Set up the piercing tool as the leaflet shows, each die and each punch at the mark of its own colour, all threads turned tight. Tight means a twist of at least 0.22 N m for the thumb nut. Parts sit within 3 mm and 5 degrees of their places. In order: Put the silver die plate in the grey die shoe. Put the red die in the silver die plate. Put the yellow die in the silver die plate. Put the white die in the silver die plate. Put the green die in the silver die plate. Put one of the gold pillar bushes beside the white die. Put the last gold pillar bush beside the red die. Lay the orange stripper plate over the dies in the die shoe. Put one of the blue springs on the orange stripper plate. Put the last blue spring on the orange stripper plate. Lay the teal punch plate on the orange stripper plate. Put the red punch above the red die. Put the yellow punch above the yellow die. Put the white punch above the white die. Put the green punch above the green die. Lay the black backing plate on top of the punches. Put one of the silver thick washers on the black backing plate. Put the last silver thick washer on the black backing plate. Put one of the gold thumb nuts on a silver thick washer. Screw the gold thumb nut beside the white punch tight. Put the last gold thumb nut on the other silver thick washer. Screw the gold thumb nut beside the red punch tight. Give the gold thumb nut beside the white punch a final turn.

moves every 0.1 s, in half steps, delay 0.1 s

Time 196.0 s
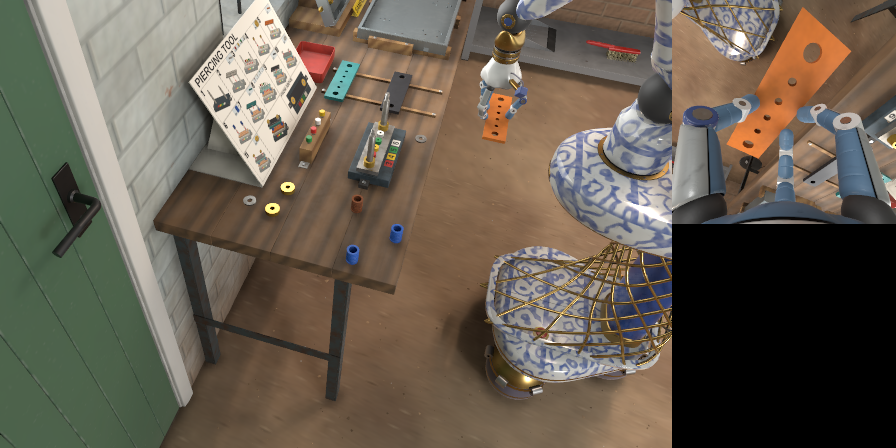C549 R612721531506600498403506525042t500460646i516517645m480515643e656602497

hold
R502492499
R502480499e504484500
R500466500e502468499
R500452500e504458500
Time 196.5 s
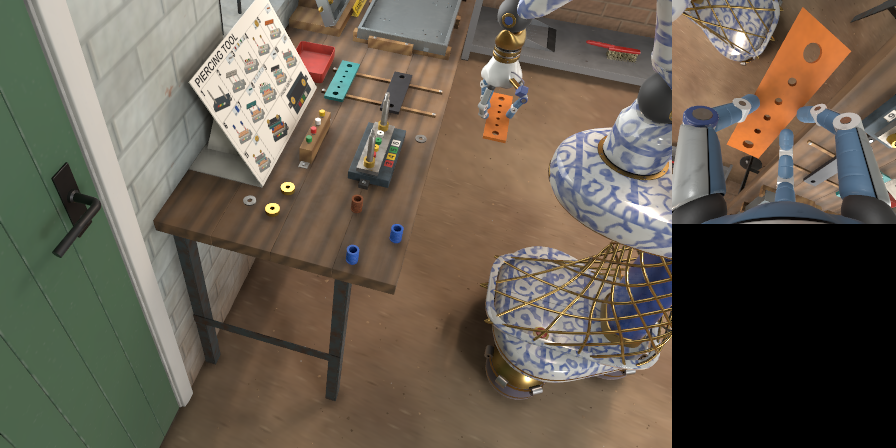C549 R612719531506600498403506525042t500460646i516517645m480515643e657601497

R500446500e509456501
R500448500e506456500
R500454500e502458499
R500458500e500458500
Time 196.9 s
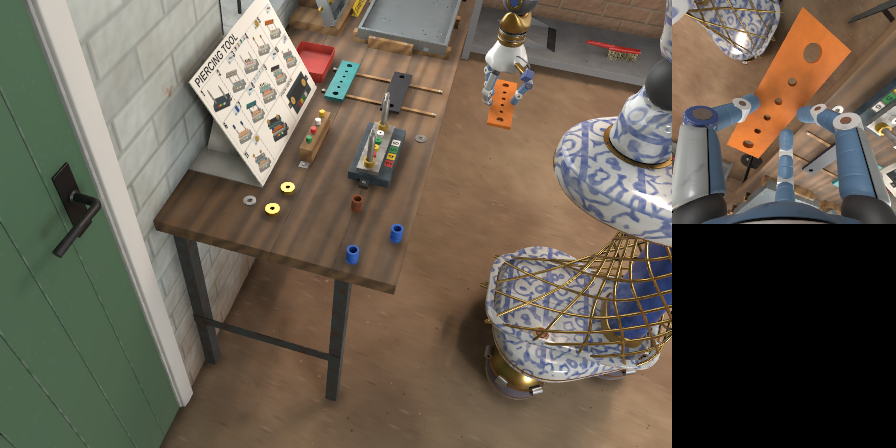C549 R612709531506600498403506525042t500460646i516517645m480515643e658592497

R500456500e502458499
R500456500e502460499
R500466500e496464500
R500482500e491474499
